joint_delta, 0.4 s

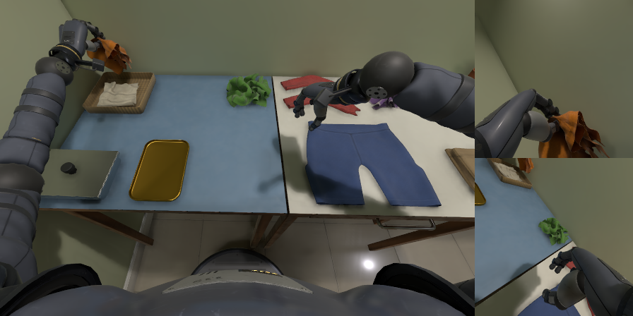R joints 79 62 -77 123 64 -66 40, 499 -191 122, 0 0 -100, 91 42 0, 40, tips 15 19 124, 23 74 125, 6 74 125, -10 40 66, -21 39 59. L joints 50 42 -26 59 71 -9 -24, 799 458 186, 82 0 -57, -57 0 -82, 0, tips 15 -41 123, 24 -53 125, 6 -53 124, -10 -43 56, -22 -42 51. Torso joints 617. Base. Head 0 57. Camera 120 0 515, 54 0 -84, 0 -100 0

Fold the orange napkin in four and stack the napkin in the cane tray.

R501500501500501499500499t500500500i500500500m500500500r500500500l500500500 L518524439501478526571500t501489496i498506498m500506497r500500500l501500500 B500500500
